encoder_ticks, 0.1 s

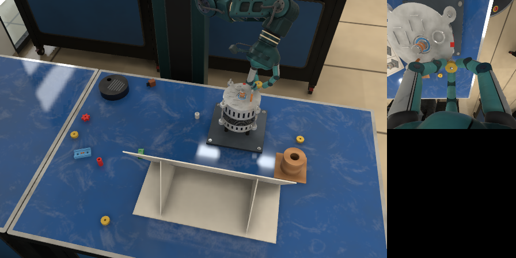R joints -63 33 79 -43 -108 -102, 353 385 175, 0 0 -100, -86 50 0, 22, tips 0 -20 151, 16 9 152, -17 10 152. Torso joints 776. Base. Camera 1214 387 981, -61 -16 -78, -24 97 -1
1329,2419,2949,1563,814,889,22,0,-20,151,16,9,152,-17,10,152,776,0,0,2048

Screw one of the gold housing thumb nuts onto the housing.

1332,2380,3021,1602,908,721,24,0,-21,152,17,10,152,-18,10,152,776,0,0,2048
